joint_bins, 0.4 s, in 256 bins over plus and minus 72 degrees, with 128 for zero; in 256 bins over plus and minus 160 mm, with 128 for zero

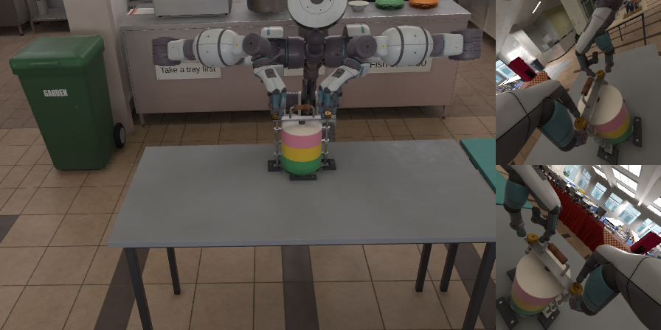R joints 149 64 -91 127 80 -69 46, 652 -177 233, 8 2 -100, 92 37 8, 18, tips 22 31 154, 23 84 154, 9 55 88. L joints 147 48 -91 122 88 -58 34, 650 12 232, 6 -7 -100, -69 72 -9, 18, tips 22 -32 153, 22 -85 155, 9 -55 82. Torso joints 282. Camera 2251 -185 1001, -85 -6 -53, -4 100 -4

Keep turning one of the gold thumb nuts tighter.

117 131 135 113 171 141 49 40 128 128 128 128 129 129 128 128 129 125 117 135 134 104 89 190 40 128 128 128 128 128 128 128 128 131 129
